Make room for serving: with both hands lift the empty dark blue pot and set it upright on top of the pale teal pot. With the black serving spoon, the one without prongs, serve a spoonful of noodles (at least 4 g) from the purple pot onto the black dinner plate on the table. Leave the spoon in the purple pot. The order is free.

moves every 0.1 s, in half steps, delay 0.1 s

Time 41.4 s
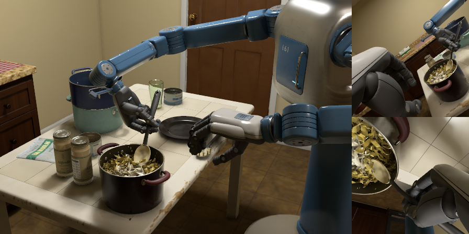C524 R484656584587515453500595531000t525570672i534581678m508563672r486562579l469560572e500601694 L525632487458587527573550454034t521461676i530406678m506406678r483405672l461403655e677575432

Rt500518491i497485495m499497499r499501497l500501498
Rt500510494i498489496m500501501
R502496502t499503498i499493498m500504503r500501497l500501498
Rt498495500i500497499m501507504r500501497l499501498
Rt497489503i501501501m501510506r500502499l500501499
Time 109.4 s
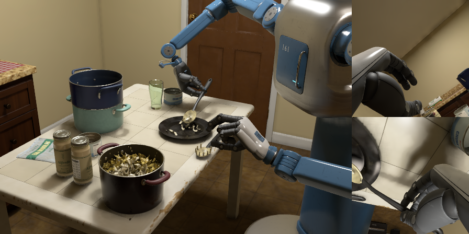C524 R537678734582524448494594535005t524551676i535578678m506576678r485561580l469560572e578566779 L537656562413531538525595480036t521463677i534405678m509405678r486443594l469444584e659634445

hold
Rt496540482
hold
hold
hold
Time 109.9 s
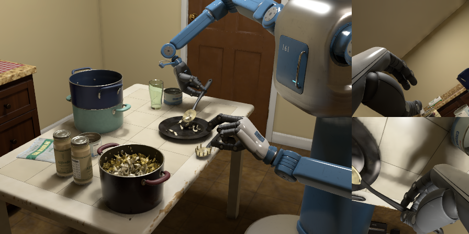C524 R537678734582524448494594535005t523551676i535578678m506577678r485561580l469560572e578566779 L537656562413531538525595480036t521463677i534405678m509405678r486443594l469444584e659634445

hold
hold
Rt496539482i494479490m502480489
hold
Rt495539482i494480491m498483491
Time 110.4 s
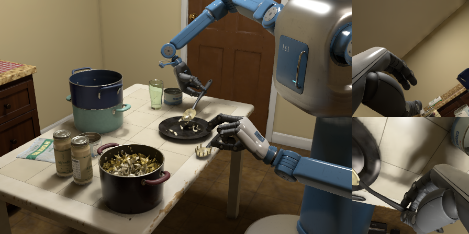C524 R537678734582524448494594535005t522550676i535576678m513577678r485561580l469560572e578566779 L537656562413531538525595480036t521463677i534405678m509405678r486443594l469444584e659634445

Ri494483493m494486493
hold
Rt502540483i495484493m498480490
Rt504539483m498478488
hold
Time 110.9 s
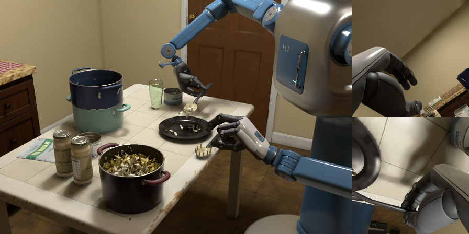C524 R537678734582524448494594535005t517551676i532575677m511580679r485561580l469560572e578566779 L537656562413531538525595480036t521463677i534405678m509405678r486443594l469444584e659634445

hold
Rt506539483m502476487
hold
hold
hold
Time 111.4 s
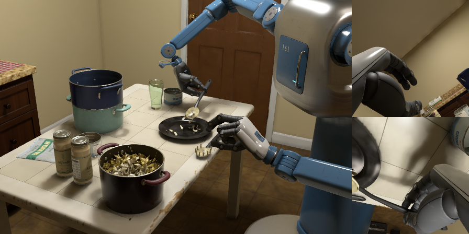C524 R537678734582524448494594535005t516551676i531576678m504578678r485561580l469560572e578566779 L537656562413531538525595480036t521463677i534405678m509405678r486443594l469444584e659634445

hold
hold
hold
hold
hold
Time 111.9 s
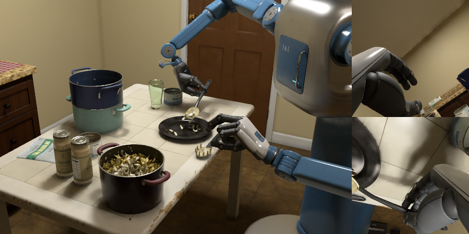C524 R537678734582524448494594535005t516551676i531576678m504578678r485561580l469560572e578566779 L537656562413531538525595480036t521463677i534405678m509405678r486443594l469444584e659634445

hold
hold
hold
Rt507539483i498482492
hold
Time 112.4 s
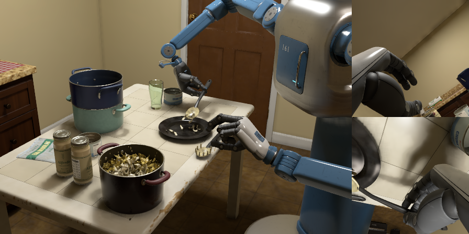C524 R537678734582524448494594535005t516551676i531576678m504578678r485561580l469560572e578566779 L537656562413531538525595480036t521463677i534405678m509405678r486443594l469444584e659634445

hold
hold
hold
Rt507540483i496481491
hold
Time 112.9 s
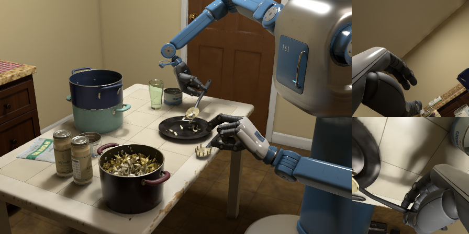C524 R537678734582524448494594535005t516551676i533576678m504578678r485561580l469560572e578566779 L537656562413531538525595480036t521463677i534405678m509405678r486443594l469444584e659634445

hold
hold
hold
Rt508540483
hold
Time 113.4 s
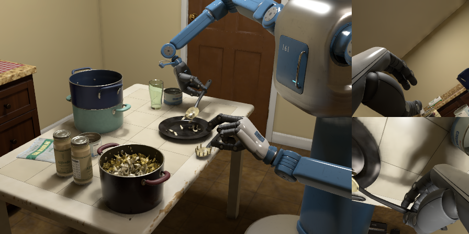C524 R537678734582524448494594535005t516551676i533576677m504578678r485561580l469560572e578566779 L537656562413531538525595480036t521463677i534405678m509405678r486443594l469444584e659634445

hold
hold
hold
hold
Rt509540483i495480491m502477487
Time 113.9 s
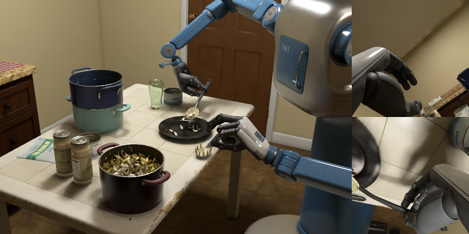C524 R537678734582524448494594535005t517550676i534576677m504577678r485561580l469560572e578566779 L537656562413531538525595480036t521463677i534405678m509405678r486443594l469444584e659634445

hold
Rm500479489
Ri496481491m496484492
hold
Rt507541482i497481492m498481490
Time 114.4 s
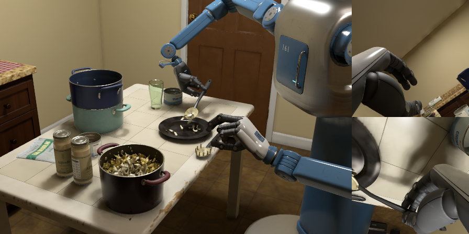C524 R537678734582524448494594535005t519550676i532576677m510578678r485561580l469560572e578566779 L537656562413531538525595480036t521463677i534405678m509405678r486443594l469444584e659634445

hold
hold
Rt507541482i495480491
hold
hold
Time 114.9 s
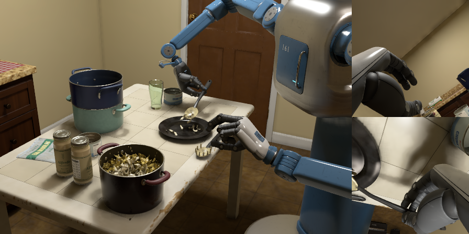C524 R537678734582524448494594535005t519550676i534576678m509578678r485561580l469560572e578566779 L537656562413531538525595480036t521463677i534405678m509405678r486443594l469444584e659634445

hold
hold
hold
hold
Rt508541482m498480489
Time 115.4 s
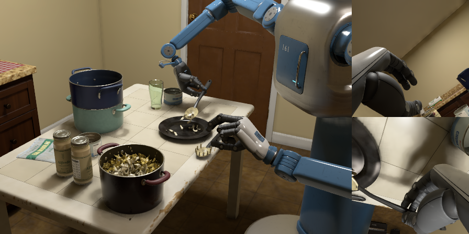C524 R537678734582524448494594535005t519550676i533576678m509578678r485561580l469560572e578566779 L537656562413531538525595480036t521463677i534405678m509405678r486443594l469444584e659634445

hold
hold
Rt509541482m500479488
hold
hold
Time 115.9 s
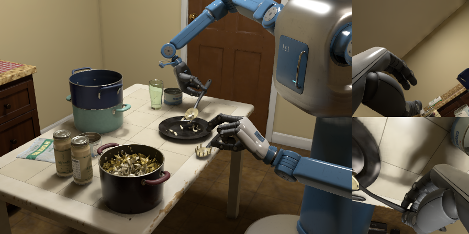C524 R537678734582524448494594535005t520550676i533576678m506577678r485561580l469560572e578566779 L537656562413531538525595480036t521463677i534405678m509405678r486443594l469444584e659634445

hold
hold
hold
hold
hold
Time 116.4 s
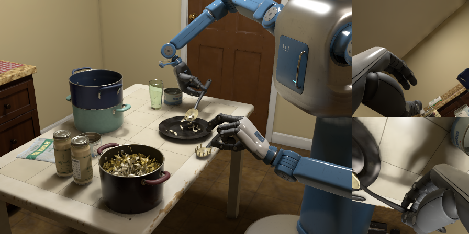C524 R537678734582524448494594535005t520550676i533576678m506577677r485561580l469560572e578566779 L537656562413531538525595480036t521463677i534405678m509405678r486443594l469444584e659634445

hold
hold
hold
hold
hold
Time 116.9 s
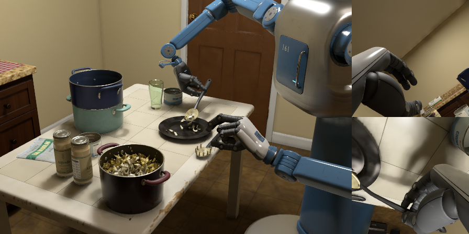C524 R537678734582524448494594535005t520550676i533576678m506577677r485561580l469560572e578566779 L537656562413531538525595480036t521463677i534405678m509405678r486443594l469444584e659634445

hold
hold
hold
hold
hold
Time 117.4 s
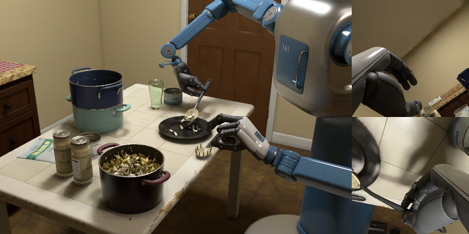C524 R537678734582524448494594535005t520550676i533576678m506577677r485561580l469560572e578566779 L537656562413531538525595480036t521463677i534405678m509405678r486443594l469444584e659634445

hold
R502498498
R501498496496500503500
R499498494490502503500t507541482
R499498492486502504500
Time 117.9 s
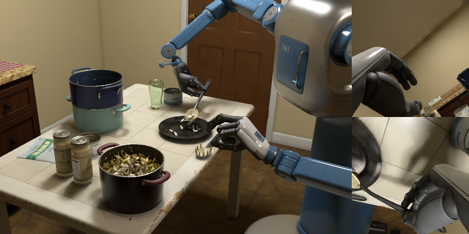C524 R537678734581524447493594533005t520550676i533576678m506577677r485561580l469560572e578566779 L537656562413531538525595480036t521463677i534405678m509405678r486443594l469444584e659634445

R498500488484502504500
R496500486481502505500
R494502485477502505500
R493502483475502508500
R495500481475502508500
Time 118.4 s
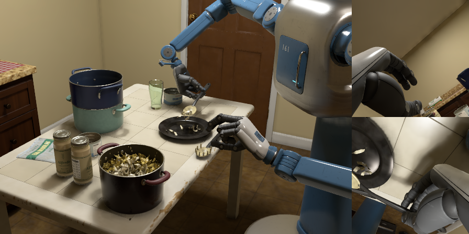C524 R535679730580517442490598515005t520550676i533576678m506577677r485561580l469560572e577567779 L537656562413531538525595480036t521463677i534405678m509405678r486443594l469444584e659634445

R493498479475504506500
R492492471477504505500
R491488465481502505500
R488480457486502504500
R487474451488502502500
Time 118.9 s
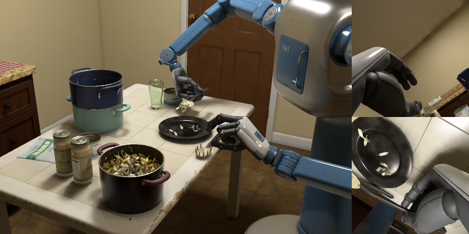C524 R533677722578508438485599494005t520550676i533576678m506577677r485561580l469560572e575570778 L537656562413531538525595480036t521463677i534405678m509405678r486443594l469444584e659634445

R484466444490502499500
R482462436492502499500
R480460432494502501500
R480462430494502501500
R477468427494502499500
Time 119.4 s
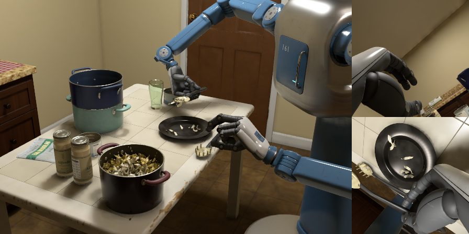C524 R527668706577504436485598487005t520550676i533576678m506577677r485561580l469560572e574571778 L537656562413531538525595480036t521463677i534405678m509405678r486443594l469444584e659634445

R476472421
R474476417
R471480413498502500500
R470484407
R468484404
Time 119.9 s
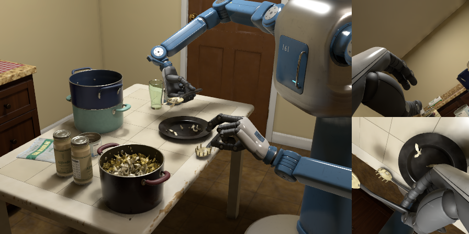C524 R519662683577502436485598485005t520550676i533576678m506577677r485561580l469560572e568578775 L537656562413531538525595480036t521463677i534405678m509405678r486443594l469444584e659634445

R468488404
R468488404e447544469
R470488403e444540466
R468486406t506541482
R470488405
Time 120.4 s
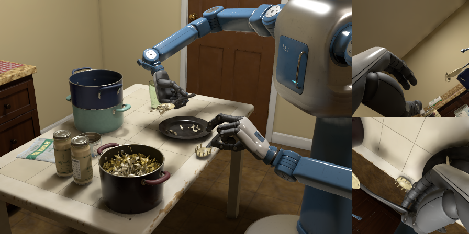C524 R510659657577501436485598484005t520550676i533576678m506577677r485561580l469560572e555591768 L537656562413531538525595480036t521463677i534405678m509405678r486443594l469444584e659634445

R468488404
R468488406500500500500
R468488408
R470490407502502498500
R470490409504502497500
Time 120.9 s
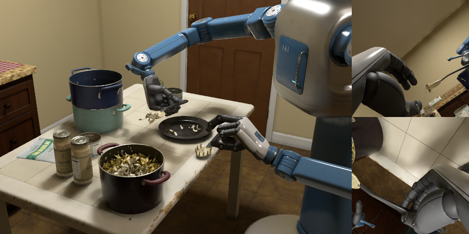C524 R501656631577501437486598485005t520550676i533576678m506577677r485561580l469560572e539602755 L537656562413531538525595480036t521463677i534405678m509405678r486443594l469444584e659635445

R471492411506502497500e442522436
R471494413508502497500
R471496415508502497500
R474498419508502497500
R475500425510502497500
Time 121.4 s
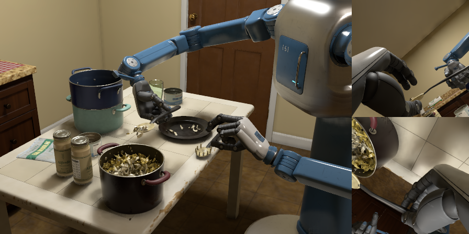C524 R492655607577502436490599491005t520550676i533576678m506577677r485561580l469560572e524609737 L537656562413531538525595480036t521463677i534405678m509405678r486443594l469444584e659634445

R476504431512502496500
R476510437511502494500
R479514442511500494500
R481516452511500494500e466502434
R484518460511502494500e471498442
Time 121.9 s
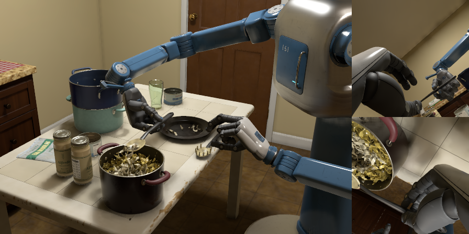C524 R485658589577504437496600501005t520550676i533576678m506577677r485561580l469560572e513613718 L537656562413531538525595481036t521463677i534405678m509405678r486443594l469444584e659634445

R487516470511502494500
R493512477508500497500
R496506484506500499500
R497502492504502499500
R500500498
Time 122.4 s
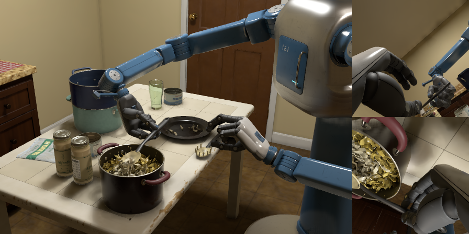C524 R482662582577506437500600510005t520550676i533576678m506577677r485561580l469560572e508612706 L537656562413531538525595481036t521463677i534405678m509405678r486443594l469444584e659634445

hold
hold
hold
hold
hold
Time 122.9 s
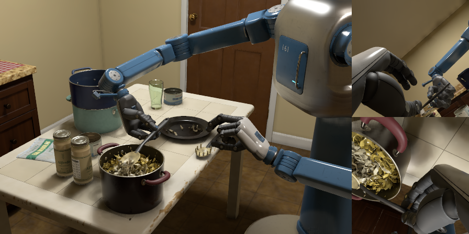C524 R482663582577506437500600510005t520550676i533576678m506577677r485561580l469560572e507612706 L537656562413531538525595481036t521463677i534405678m509405678r486443594l469444584e659634445

R500496502
hold
hold
R502498502
hold
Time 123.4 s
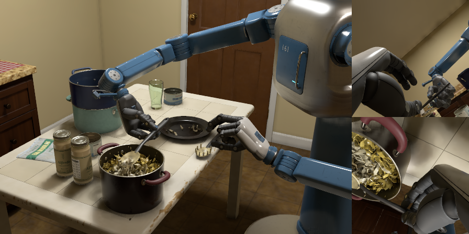C524 R482662582577506436500600510005t520550676i533576678m506577677r485561580l469560572e507612706 L537656562413531538525595481036t521463677i534405678m509405678r486443594l469444584e659634445

hold
R502502502
R502508500502500500500
R500514498504500497500
R500520498504500497500
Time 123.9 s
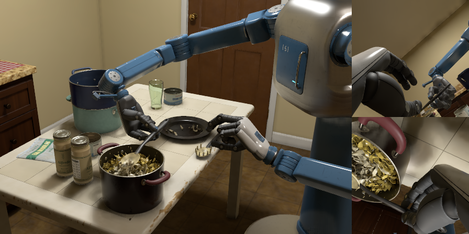C524 R481664582577507437500599511005t520550676i533576678m506577677r485561580l469560572e507613705 L537656562413531538525595481036t521463677i534405678m509405678r486443594l469444584e659634445

R502524500504500497500
R502522500504500497500
R502516500
R502512500
R502506500t505542481m501480489
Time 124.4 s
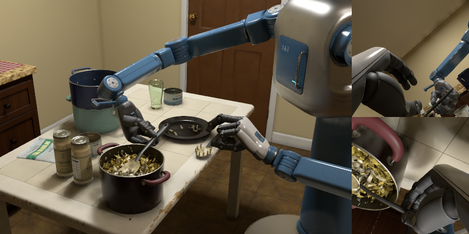C524 R481670581577507437503599514005t520550676i533576678m506577677r485561580l469560572e507615702 L537656562413531538525595481036t521463677i534405678m509405678r486443594l469444584e659634445

R502502500
hold
Rt503532488i496484493m499486493
Rt501511497i498495498m499495498
Rt500499500i500501500m499500500
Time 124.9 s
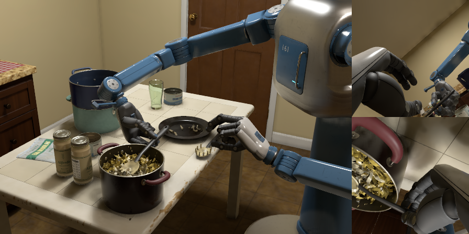C524 R481671581577507437503599514006t520550676i533576678m508577678r485561580l469560572e507616702 L537656562413531538525595481036t521463677i534405678m509405678r486443594l469444584e659634445

hold
Rm500501500
Rt500500499i500501499m500501499
Rt500498499i500503499m500503499
Rt500495500i500509500m500508499r500499502l501498503
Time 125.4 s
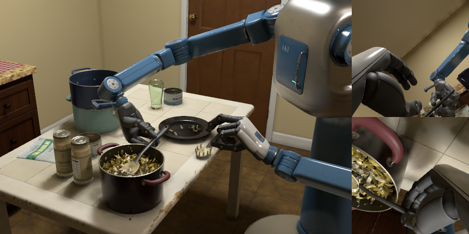C524 R481671581577507437503599514011t520547676i534579677m508580678r485561580l469560572e507616702 L537656562413531538525595481036t521463677i534405678m509405678r486443594l469444584e659634445

Rt501492501i500513501m501512500r501495505l500498505
Rt501491501i500512501m501513501r501497508l500497508
Ri500508500r501499505
Rt501498500r500500503l501500504
Rr500500503l501500502
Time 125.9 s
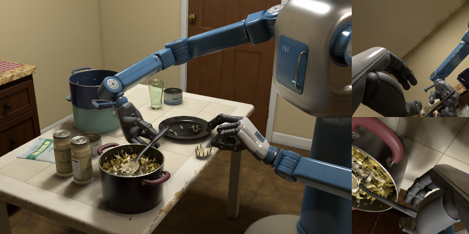C524 R481671581577507437503599514036t521537677i534594678m509595678r487557587l469556580e507616702 L537656562413531538525595481036t521463677i534405678m509405678r486443594l469444584e659634445

Rl501500502
Rr500500503l501500502
Rr499500503l501500502
Rr499500503
Rl500499501
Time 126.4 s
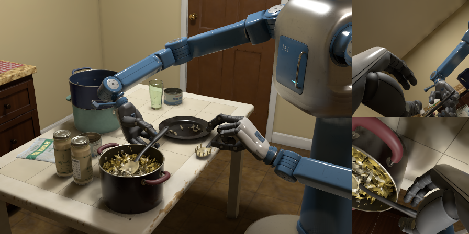C524 R481671581577507437503599514036t521538677i534595678m509596678r486557592l470556584e507616702 L537656562413531538525595481036t521463677i534405678m509405678r486443594l469444584e659634445

hold
Rr500500501
hold
hold
R497498507
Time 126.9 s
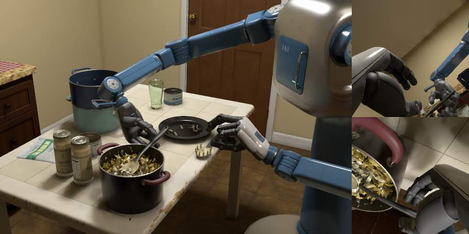C524 R481671581577507437503599514036t521538677i534595678m509596678r486557594l469555584e507616702 L537656562413531538525595481036t521463677i534405678m509405678r486443594l469444584e659634445

R492498511
R482496517
R475494524
R470488533
R469480539
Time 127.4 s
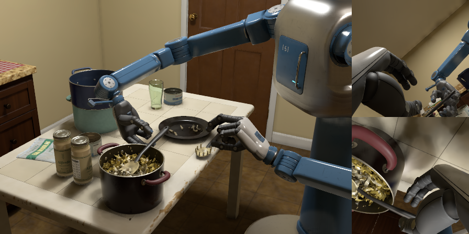C524 R476671586577507437503599514036t521538677i534595678m509596678r486557594l469555584e507615702 L537656562413531538525595481036t521463677i534405678m509405678r486443594l469444584e659634445

R474466546
R479452552e495470519
R482444557
R485440561
R488442556
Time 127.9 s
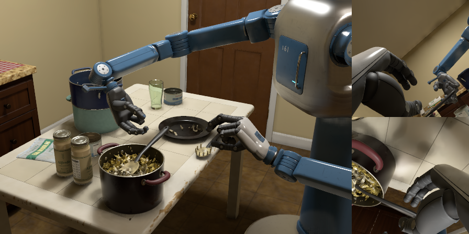C524 R469660599577507436502599514036t521538677i534595678m509596678r486557594l469555584e507609708 L537656562413531538525595481036t521463677i534405678m509405678r486443594l469444584e659634445

R487446550
R491460538
R495476523
R499488508
hold
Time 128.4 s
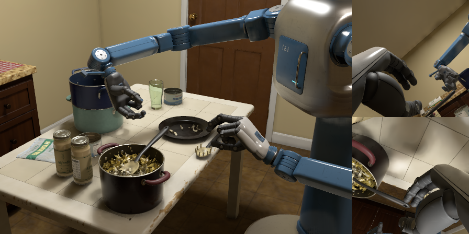C524 R466649610577507436502599514036t521538677i534595678m509596678r486557594l469555584e509603715 L537656562413531538525595481036t521463677i534405678m509405678r486443594l469444584e659634445

hold
hold
hold
hold
hold
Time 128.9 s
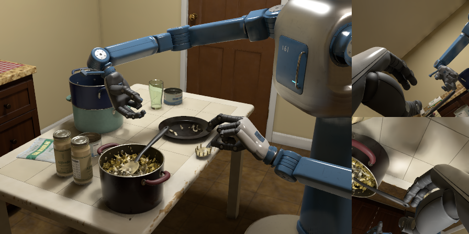C524 R466649610577507437503599514036t521538677i534595678m509596678r486557594l469555584e508603715 L537656562413531538525595481036t521463677i534405678m509405678r486443594l469444584e659634445

hold
hold
hold
R502498502
hold
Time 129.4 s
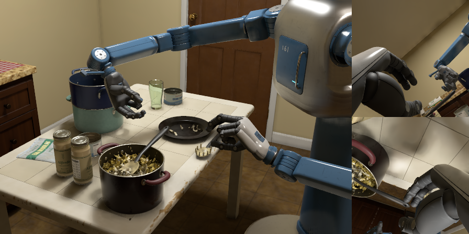C524 R466649609577507437503599514036t521538677i534595678m509596678r486557594l469555584e508603715 L537656562413531538525595481036t521463677i534405678m509405678r486443594l469444584e659634445

hold
hold
hold
hold
hold
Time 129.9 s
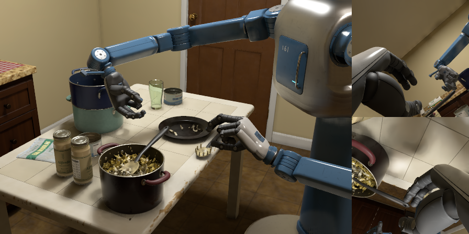C524 R466649610577507437503599514036t521538677i534595678m509596678r486557594l469555584e508603715 L537656562413531538525595481036t521463677i534405678m509405678r486443594l469444584e659634445

done
